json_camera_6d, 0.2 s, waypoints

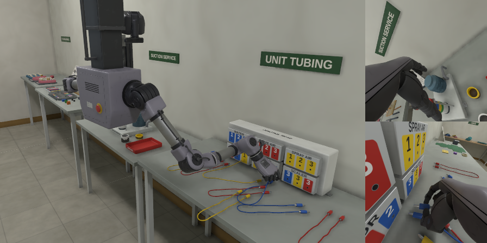R 446 288 1391, 29 78 55, 57 33 -76, 2, tips 15 34 108, 22 57 110, 5 45 63, -12 42 56, -28 39 52. L -366 -197 2014, -19 80 57, -60 37 -71, 96, tips 15 12 123, 26 -105 124, 5 -106 125, -16 -106 122, -40 -102 103. Base. Camera 730, 1 -95 -31
{"right": {"position": [0.446, 0.288, 1.391], "rotation": [0.772, -0.530, 0.351, 0.568, 0.326, -0.756], "gripper": 0.002, "thumb": [0.015, 0.034, 0.108], "index": [0.022, 0.057, 0.110], "middle": [0.005, 0.045, 0.063], "ring": [-0.012, 0.042, 0.056], "little": [-0.028, 0.039, 0.052]}, "left": {"position": [-0.366, -0.197, 2.014], "rotation": [0.778, 0.475, -0.411, -0.600, 0.369, -0.710], "gripper": 0.096, "thumb": [0.015, 0.012, 0.123], "index": [0.026, -0.105, 0.124], "middle": [0.005, -0.106, 0.125], "ring": [-0.016, -0.106, 0.122], "little": [-0.040, -0.102, 0.103]}, "base": [0.000, 0.000, 0.000]}

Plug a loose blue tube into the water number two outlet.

{"right": {"position": [0.416, 0.259, 1.423], "rotation": [0.782, -0.531, 0.327, 0.548, 0.336, -0.766], "gripper": 0.000, "thumb": [0.017, 0.043, 0.104], "index": [0.021, 0.048, 0.104], "middle": [0.005, 0.045, 0.063], "ring": [-0.012, 0.042, 0.056], "little": [-0.027, 0.040, 0.051]}, "left": {"position": [-0.366, -0.197, 2.014], "rotation": [0.778, 0.475, -0.411, -0.600, 0.369, -0.709], "gripper": 0.096, "thumb": [0.015, 0.012, 0.123], "index": [0.026, -0.105, 0.124], "middle": [0.005, -0.106, 0.125], "ring": [-0.016, -0.106, 0.122], "little": [-0.040, -0.102, 0.103]}, "base": [0.000, 0.000, 0.000]}
